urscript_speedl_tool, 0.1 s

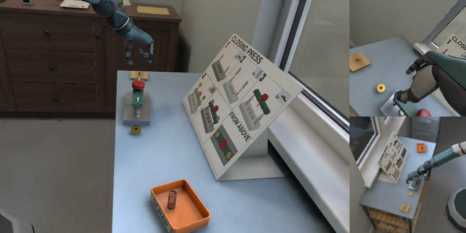R -84 361 955, 0 99 16, 93 -5 35, 34, tips 15 13 124, 15 80 126, 6 44 74. Camera 502, 5 51 86, 99 -10 0

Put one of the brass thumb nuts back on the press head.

speedl(in_tool([0.071, 0.028, 0.072, 0.15, -0.32, -0.56]), a=5)
rq_move(163)
set_thumb([0.000, 0.000, 0.000])
set_index([0.000, 0.000, 0.000])
set_middle([0.000, 0.000, 0.000])
